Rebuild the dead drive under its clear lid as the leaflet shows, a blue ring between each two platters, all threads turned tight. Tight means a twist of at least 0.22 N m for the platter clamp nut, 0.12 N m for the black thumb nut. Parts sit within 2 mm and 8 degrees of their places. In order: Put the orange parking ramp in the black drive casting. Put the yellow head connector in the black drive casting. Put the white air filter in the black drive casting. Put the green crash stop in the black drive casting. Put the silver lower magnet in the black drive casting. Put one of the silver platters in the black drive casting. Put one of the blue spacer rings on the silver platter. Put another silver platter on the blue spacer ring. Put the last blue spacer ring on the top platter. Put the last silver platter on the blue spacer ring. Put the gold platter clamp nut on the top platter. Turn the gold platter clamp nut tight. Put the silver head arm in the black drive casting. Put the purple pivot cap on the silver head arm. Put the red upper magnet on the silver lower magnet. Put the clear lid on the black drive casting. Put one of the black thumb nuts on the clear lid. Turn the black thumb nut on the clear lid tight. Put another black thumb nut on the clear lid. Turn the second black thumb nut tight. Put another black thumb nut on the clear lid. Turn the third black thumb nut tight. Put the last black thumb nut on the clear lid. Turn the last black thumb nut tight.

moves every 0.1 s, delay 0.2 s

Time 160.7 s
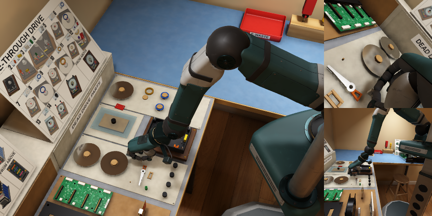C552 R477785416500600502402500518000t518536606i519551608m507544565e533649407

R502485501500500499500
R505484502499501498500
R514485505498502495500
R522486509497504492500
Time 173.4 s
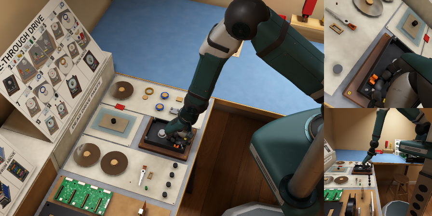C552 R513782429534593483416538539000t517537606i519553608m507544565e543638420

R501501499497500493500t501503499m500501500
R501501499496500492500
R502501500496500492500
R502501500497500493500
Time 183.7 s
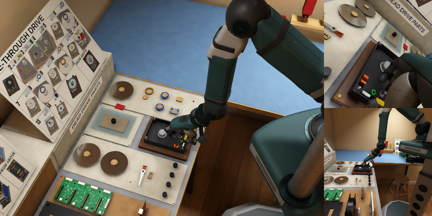C552 R513781432507600494411509545024t516520607i516574607m506544572e544638422

hold
R500497500
R500490501
R500487503
R500490505501500500500
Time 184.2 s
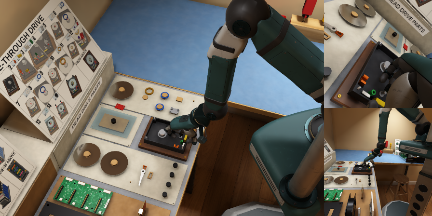C552 R513780432507600494411509545025t517519606i516574607m506544574e545636421

R499494510502499500500
R497496518504498500500
R496497525505497500500
R496500530506497500500
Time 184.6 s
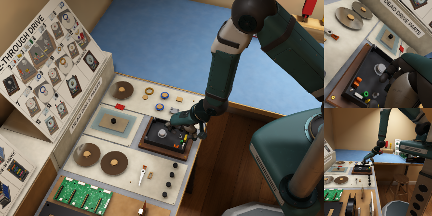C552 R513776435508600496411508545025t517519606i516574607m506544574e548634422

R496504532507497500500
R496506533508496500500
R496507534508496500500
R496507535508496499500
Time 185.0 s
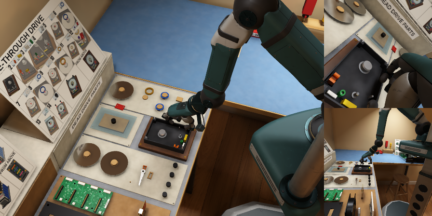C552 R511777447508600506409505541025t517519606i516574607m506544574e549637428

R496508535508496499500
R496509534508496499500
R496510530507497499500
R498510523506497499500
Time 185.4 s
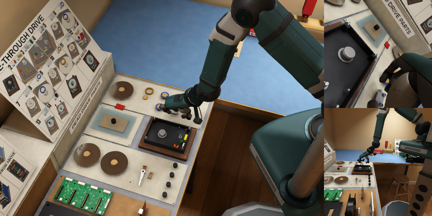C552 R509780462508598517407502536025t517519606i516574607m506544574e549642435

R499508514
R500504507502499500500
hold
hold
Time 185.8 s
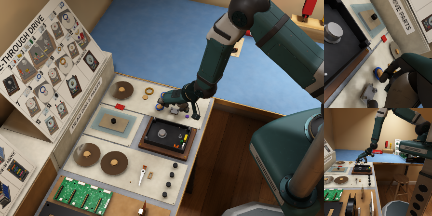C552 R508783470509597524406500533025t517519606i516574607m506544574e549646438

hold
R500504500
R500509500
R500511500
R500510500
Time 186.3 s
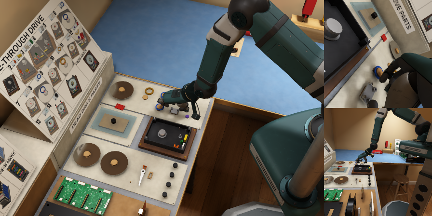C552 R508785470509597524406500533025t517519606i516574607m506544574e548648439

R500506500
R500502500
hold
hold
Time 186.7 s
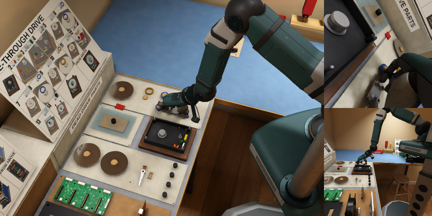C552 R508788470509597524406500533025t517519606i516574607m506544574e547650439

Rt500504500i500495500
hold
hold
Rt500502500i500495500
Rt501503500i501495500
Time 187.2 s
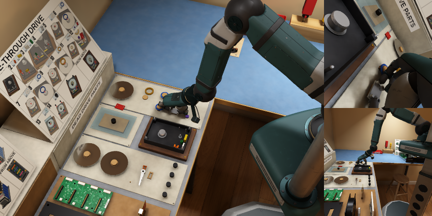C552 R508788470509597524406500533019t517523606i517570607m506544574e547650439

Rt501500500i500500501
Rt500501499i500499499
Rt500503499i501496498m500500497
R500501500498503501500
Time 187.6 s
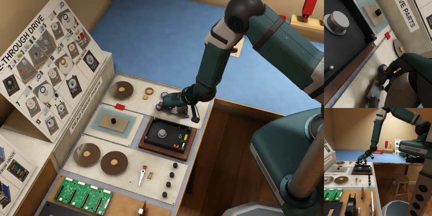C552 R508788470509597524406500533018t517523607i517568608m506544574e547650439

R500500501495507502500t500504499i501495498m500500497
R500500501493510503500m500500497
R501500501493511503500m500500497
R501500501494508503500m500500497
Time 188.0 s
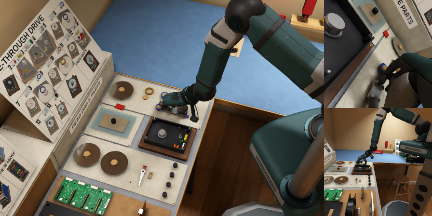C552 R508788470508598518409500540018t517523607i517568608m506544570e548650440

hold
Rm500500497
R500501500500500500500
hold
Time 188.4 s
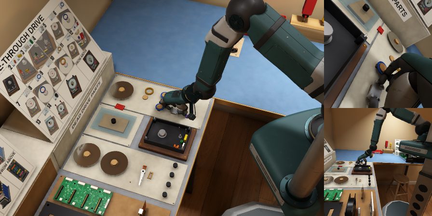C552 R508788470507599513412500547018t517523607i517568608m506544566e548650440

Rt500502499i500497499
Rt500500499i500500501m500500501
Rt500498500i500502500
Rt500495500i500505500
hold
